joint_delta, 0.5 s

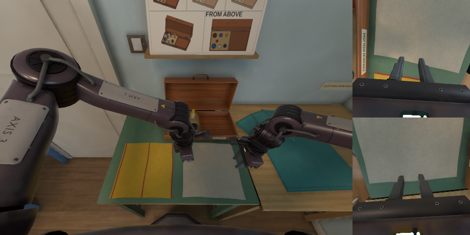R joints 108 71 -126 122 -65 0 51, 375 -270 871, 0 14 -99, 100 -5 0, 30. L joints 104 8 -119 103 -51 4 100, 405 -55 871, 5 -18 -98, -100 -9 -3, 30. Torso joints 723. Base. Head 0 48. Camera 134 -2 1432, 67 0 -75, 0 -100 0

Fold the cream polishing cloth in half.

R459499524490508485492500 L498456488484499529449500 T502 B500500500
